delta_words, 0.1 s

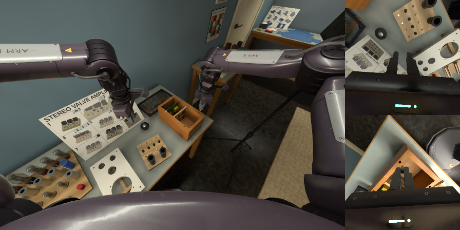R 166 494 444, 0 100 -1, 3 -1 -100, 7. L -184 423 310, 1 100 0, 0 0 -100, 18. Base. Head 0 52. Camera 1509, 0 79 61, 100 0 0

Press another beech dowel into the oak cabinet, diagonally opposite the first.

R left 1 down 20 away 7 cw 1 close 6 L left 13 up 6 near 12 tipaway 0 B500500500 E499500
